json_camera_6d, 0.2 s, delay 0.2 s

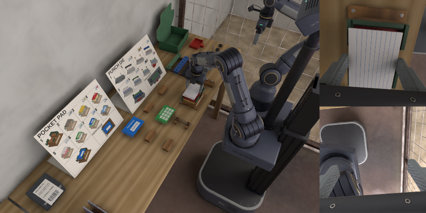R 559 -396 1432, 0 64 77, 50 -66 56, 110. L 205 -109 1518, 0 64 77, 87 39 -32, 76. Base. Camera 1196, 0 -64 -77
{"right": {"position": [0.559, -0.396, 1.432], "rotation": [-0.866, -0.383, 0.321, 0.499, -0.663, 0.557], "gripper": 0.110}, "left": {"position": [0.205, -0.109, 1.518], "rotation": [0.501, -0.665, 0.554, 0.865, 0.387, -0.318], "gripper": 0.076}, "base": [0.000, 0.000, 0.000]}

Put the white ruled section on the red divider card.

{"right": {"position": [0.559, -0.396, 1.432], "rotation": [-0.866, -0.382, 0.321, 0.499, -0.664, 0.557], "gripper": 0.110}, "left": {"position": [0.208, -0.108, 1.518], "rotation": [0.500, -0.667, 0.552, 0.866, 0.385, -0.319], "gripper": 0.074}, "base": [0.000, 0.000, 0.000]}
